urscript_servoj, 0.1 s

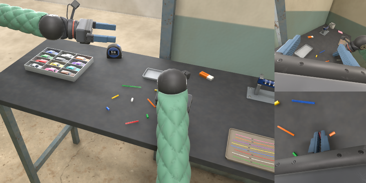R joints 57 16 -50 100 -129 96 16, 819 80 20, 31 31 -90, 71 -70 1, 6. L joints 105 84 -100 138 20 -34 -100, 687 328 241, 93 -35 -13, -34 -94 8, 103. Torso joints 486. Camera 416 -502 662, 32 72 -62, 91 -41 0
servoj([0.9991, 0.2832, -0.8647, 1.7528, -2.2528, 1.6783, 0.2750]) # right
rq_move(241) # right
servoj([1.8340, 1.4678, -1.7514, 2.4063, 0.3544, -0.5968, -1.7505]) # left
rq_move(16) # left
set_torso([0.486])

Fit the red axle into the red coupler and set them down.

servoj([1.0074, 0.3013, -0.8685, 1.7829, -2.2676, 1.6301, 0.2156]) # right
rq_move(255) # right
servoj([1.8589, 1.4276, -1.7483, 2.4217, 0.4760, -0.6785, -1.8119]) # left
rq_move(30) # left
